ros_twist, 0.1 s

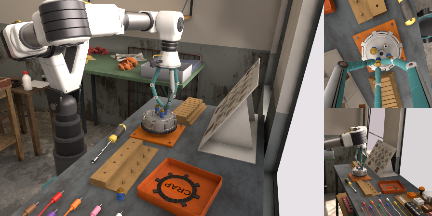R 506 8 117, 0 0 -100, -69 73 0, 16, tips 0 -14 200, 13 7 200, -12 8 199. Base. Camera 848 -803 482, -37 84 -40, 91 42 4

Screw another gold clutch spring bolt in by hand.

twist: {linear: {x: -0.006, y: 0.004, z: 0.003}, angular: {x: -0.03, y: 0.01, z: 2.24}}
gripper: {position: 0.016}
thumb: {thumb_x: 0.000, thumb_y: 0.000, thumb_z: 0.000}
index: {index_x: 0.000, index_y: 0.000, index_z: 0.000}
middle: {middle_x: 0.000, middle_y: 0.000, middle_z: 0.000}
cmd_vel: {linear: {x: 0.000, y: 0.000}, angular: {z: 0.00}}
